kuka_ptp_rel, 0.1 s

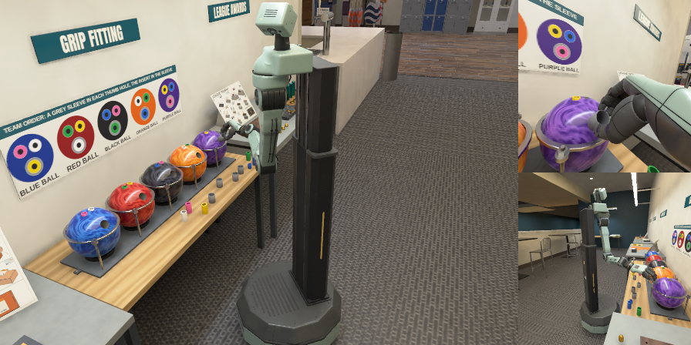R joints 96 15 88 46 -38 -14, 160 -690 212, 54 -48 -69, -11 -85 51, 29, tips 19 29 149, 31 78 150, 8 78 150, -13 51 68. Torso joints 660. Base. Camera 552 1426 1100, -24 -85 -48, -96 29 -4

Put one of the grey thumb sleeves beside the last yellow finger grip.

GRIP(15.0)
